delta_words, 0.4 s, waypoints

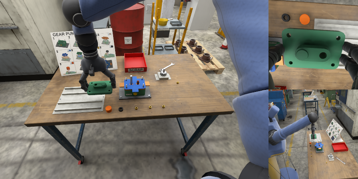R -183 452 480, 0 100 1, -100 1 -7, 122, tips 0 -73 177, 15 71 178, -15 71 178. Base. Head -12 45. Camera 587, 0 71 71, 100 0 0

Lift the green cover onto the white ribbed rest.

R left 68 down 58 near 31 tipaway 0 close 15t500531501i500476501m500475501 B500500500
